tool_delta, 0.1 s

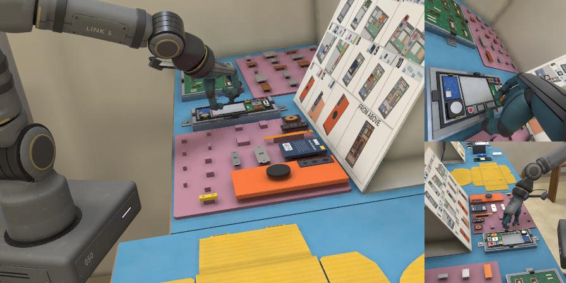R -13 312 906, 9 99 8, 74 -12 66, 11, tips 14 22 92, 14 55 92, 5 37 62. Base. Camera 352, -6 39 92, 99 14 0

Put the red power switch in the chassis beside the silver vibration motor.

R434505497504498524498t501502498i500500500m500500500 B500500500
